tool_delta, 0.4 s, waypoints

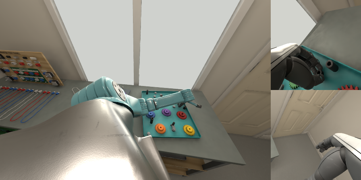R 408 71 -62, 0 100 0, 95 0 32, 96, tips 15 -12 123, 21 106 124, 4 106 125. L 347 559 451, 0 100 0, -41 1 -91, 9, tips 16 -36 123, 24 -60 125, 6 -60 125. Base. Head 71 42. Camera 577, 0 66 75, 100 0 0

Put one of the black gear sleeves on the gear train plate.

R501499500 L477502452499500500491t501488496i499506498m500506497 B500500500
